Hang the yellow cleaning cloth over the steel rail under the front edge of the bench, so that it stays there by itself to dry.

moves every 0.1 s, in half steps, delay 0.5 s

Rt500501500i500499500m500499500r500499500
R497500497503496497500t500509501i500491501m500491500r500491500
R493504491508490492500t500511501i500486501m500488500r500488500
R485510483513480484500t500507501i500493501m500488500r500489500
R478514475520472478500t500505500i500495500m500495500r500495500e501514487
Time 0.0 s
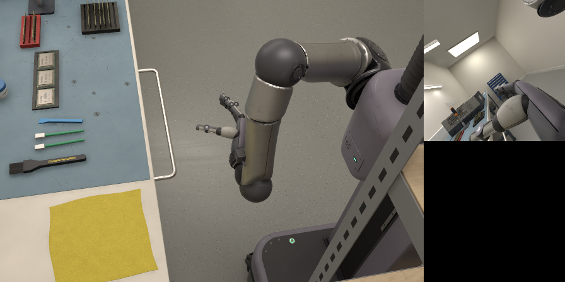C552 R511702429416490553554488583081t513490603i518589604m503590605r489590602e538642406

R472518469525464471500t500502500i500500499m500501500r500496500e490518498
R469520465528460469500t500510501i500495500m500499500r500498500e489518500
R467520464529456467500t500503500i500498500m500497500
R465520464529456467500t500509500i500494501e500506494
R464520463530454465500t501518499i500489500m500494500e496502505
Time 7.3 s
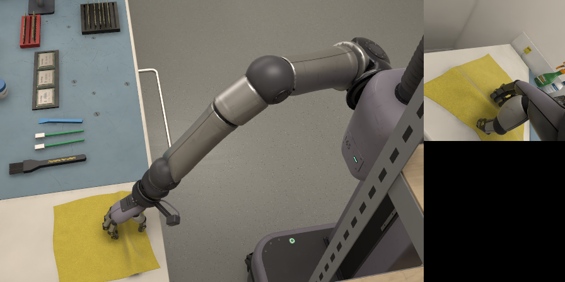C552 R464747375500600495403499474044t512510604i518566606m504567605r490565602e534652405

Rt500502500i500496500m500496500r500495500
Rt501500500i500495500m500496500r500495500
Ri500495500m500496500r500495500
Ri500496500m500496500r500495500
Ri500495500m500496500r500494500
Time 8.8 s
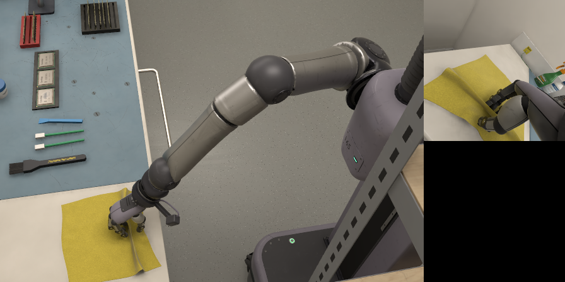C552 R464747375500600495403499474021t512513604i518544606m504548605r489541603e534652405

R500434506496500514500t500511499i501500500m500500499
R501410509494500519500t502524496i499494497m500497498
R500392511493500523500t500508500i500503501m500498500
R501376513493500527500t500505501m500498501
R500364515492502529500t500504501i500508503m500503501r500503500e547412527
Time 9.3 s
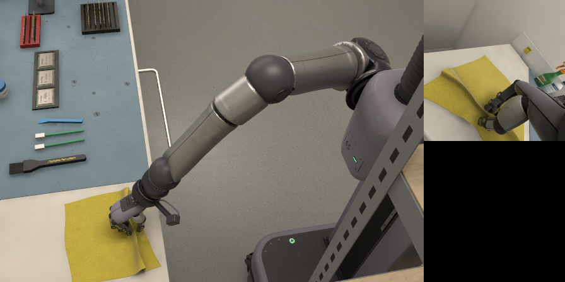C552 R464746375500600494403498474012t512513604i517535603m504541605r490539603e535650405

R501356518491502531500t500506501
R503354525491502531500t500506500
R508362542494502530500t500506500
R514374565495504526500t500507500
R524402593498506521500t501512496i499493498m500497499
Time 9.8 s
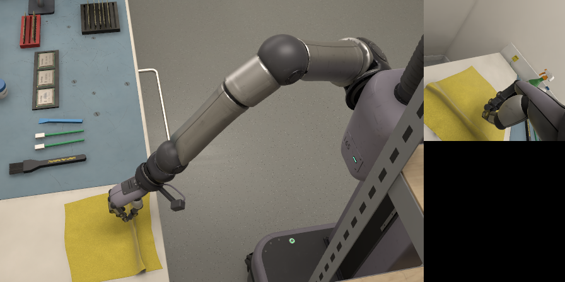C552 R463731377488599491404486475000t512525604i517536603m504538605r490539603e540639407

R530430615501508513500t503523489i499486494m500494497
R536460630503508508500t503520491i499488495
R540480636506508502500t503516493i500489495m500496498
R541490634506508500500t502505498i501495498m501499500
R539494629506508500500t501500499i500498499m501501500e528472577
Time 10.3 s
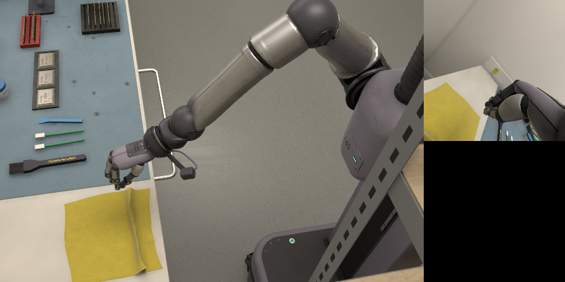C552 R463702384467593487409464478000t512534605i518543606m504541605r490542603e552619417

R534496614504508500500
R531498598504506500500
R524498577503506499500m500499500
R519498558503504499500
R513498536
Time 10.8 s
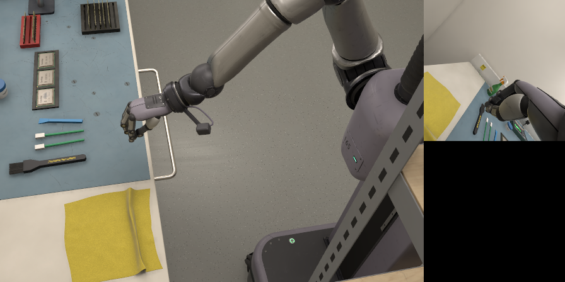C552 R469695407462592490410461481000t512537604i519542605m503540605r490542603e558612431

hold
hold
hold
hold
hold
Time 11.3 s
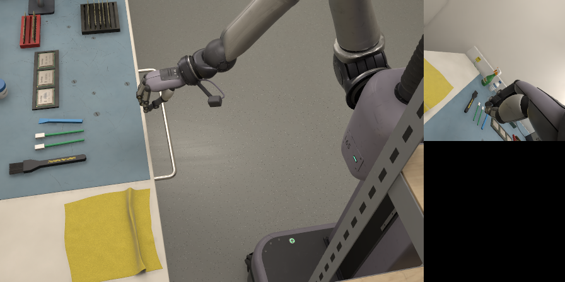C552 R475695425461592494409461484000t512535604i518542605m504541605r490542603e562609442

hold
R498498499
hold
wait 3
Re499502508
Re497504533
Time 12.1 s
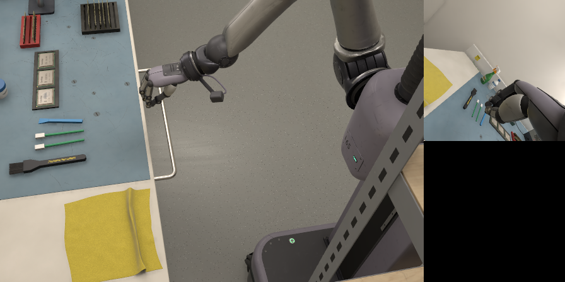C552 R476694428462592495409461484000t512535604i518542605m504541605r490542603e563609444

Re496510557
R501500498e493514573
Re492520581
Re490524585
Re491530589
Re490538591
Re488548595
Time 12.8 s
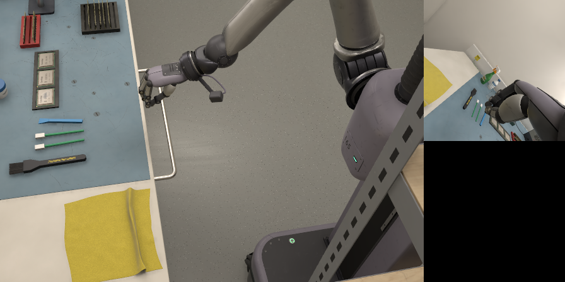C552 R475694428461592495409461484000t512535604i518542605m504541605r490542603e562610451

R500504494t500502500i500499500m500501500r500501500e484552584
R499514478502498496500t500494501i501507502m500508501r500507500e473542549
R496530457501498492500t500482501i501517501m499521502r500516501
R492550432499498487500t500477501i500525501m500521501r500526500
R488566410498498484500t500481500i499518499m500514499r500519499
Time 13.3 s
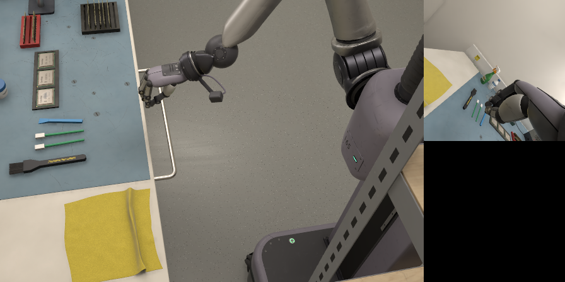C552 R475694428461592495409461484000t512535604i518542605m504541605r490542603e561614464

R485578396497496481500t501490500i499511498m500510499
R485584387498496480500r500504499
R486588383497496477500
R487590382497496477500
R487590382497496477500
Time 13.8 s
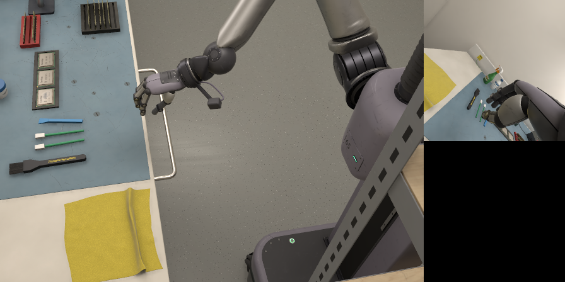C552 R475698423464593495408464484024t512521605i519556607m503557607r489556603e555621471

R485588385498496480500e444558392
R487582392498496480500
R488578406499496482500
R490570422500496485500
R492568436502498486500
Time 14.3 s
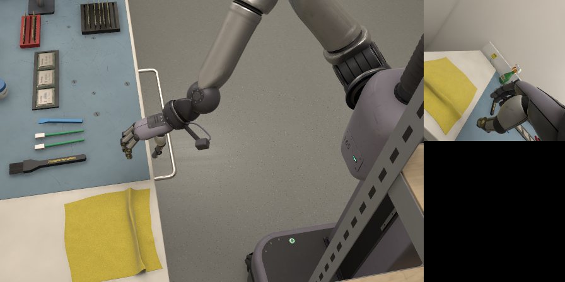C552 R472714403478597492404477482044t513511605i518567605m503567606r489568602e540626453

R491566450504498486500
R492564462505500487500
R493554475506500492500
R495542485504500495500
R499532493
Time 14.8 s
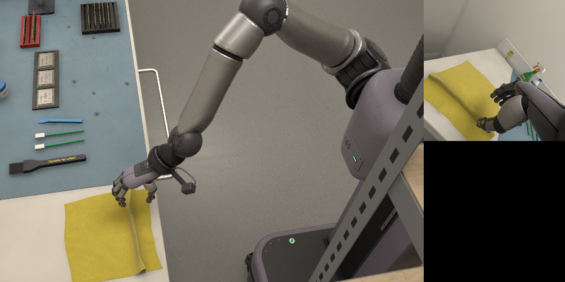C552 R469730384492599491402490480044t513511605i518567605m503567606r489568602e531637433

R502528496
R501526498
R500524500
R500516500
hold
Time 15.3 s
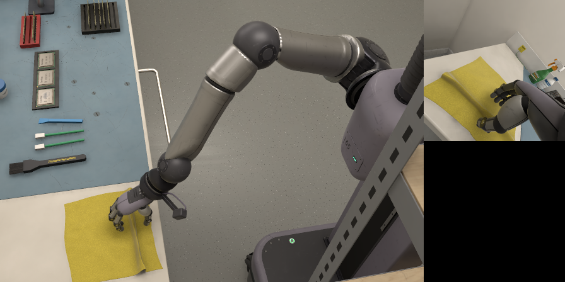C552 R467742377500600494402498480044t513511605i518567605m503567606r489568602e529646421

hold
hold
Rt500503500i500498500m500498500r500498500
Rt500506500i500495500m500495500r500495500
hold
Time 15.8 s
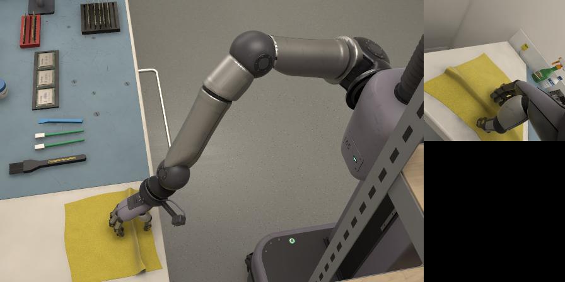C552 R467747376500600494402499480044t513510605i518567605m503567605r489568602e528650420

Ri500495500m500495500r500495500
Rt500506500i500495500m500495500r500495500
Ri500495500m500495500r500495500
Ri500495500m500495500r500495500
Rt500506500i500495500m500495500r500495500
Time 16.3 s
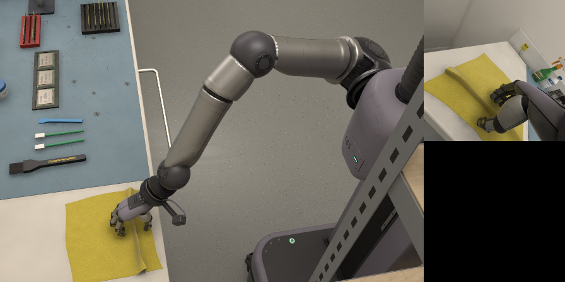C552 R467747377500600494402499480039t513513605i518564605m503564605r489564602e528650420

Rt500507500i500495500m500495500r500496500
Rt500507500i500495500m500494500r500496500
Rt500508499i500495500m500494500r500495500
Rt500509499i500495500m500494500
Ri500494500m500494500r500495500
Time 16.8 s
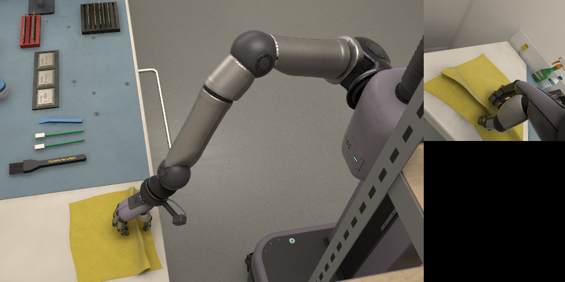C552 R468747377500600494402499480029t513515605i518556605m503557605r489557602e528650420

Rt500506500i500494500m500494500r500495500
Rt500505500i500494500m500494500r500495500
Rt500505500i500494499m500495500r500495500
Rt500507500i500494499m500494500r500495500
Rt500507500i500495499m500495500r500495500
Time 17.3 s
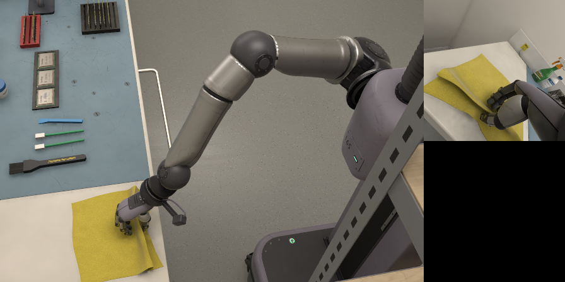C552 R467747377500600494402499480015t513522605i518550606m503549605r489551602e528650420

Rt500506499m500497499r500494500
Rt501518494i499491496m501495497
R500508500t503530487i498485493m501491495
Rt504536481i497481490m501490494
hold
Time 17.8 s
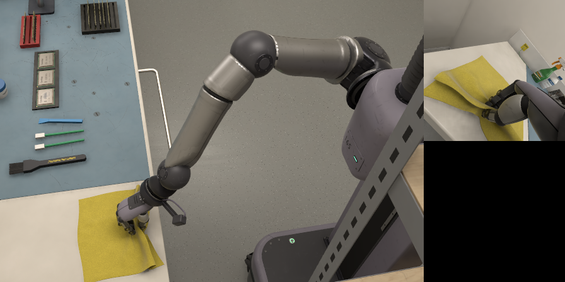C552 R467747376500600494402499480002t513527605i518542605m503541606r489544602e528650420

hold
hold
hold
hold
hold
hold
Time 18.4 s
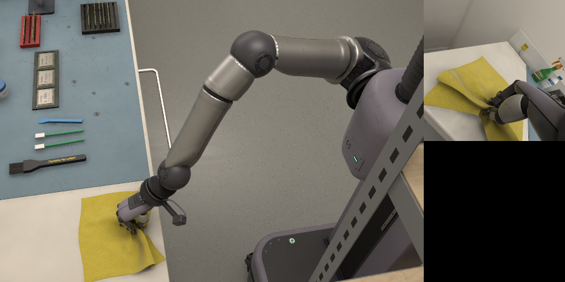C552 R467747376500600494402499480000t513529605i518540605m504539605r489538602e528650420

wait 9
R499494502501500503500
R499482502500500504500
R498460504498500510500
R500438506496500514500
R501414509495500517500
R500396511493500521500
R499380513494500526500e527430555
R498366514492500529500e532426559
R499358517492502529500e538426559
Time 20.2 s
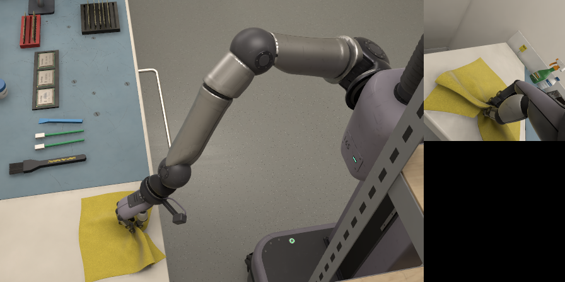C552 R467743377496600494402495480000t513530605i518541605m504538605r489538602e528647422

R500356522491502531500
R504362536494502530500
R508374558495502526500
R515398587500502522500
R523426610502504516500
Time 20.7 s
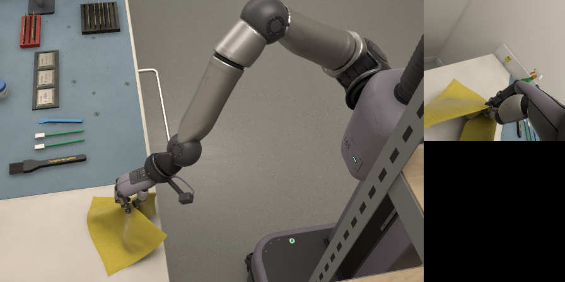C552 R466724379482598490404480480000t513530605i518541605m504538605r489538602e532636429

R528456629505504509500
R530476634505504504500
R531488632506504500500e551492606
R530494625506504500500
R527496611506504500500
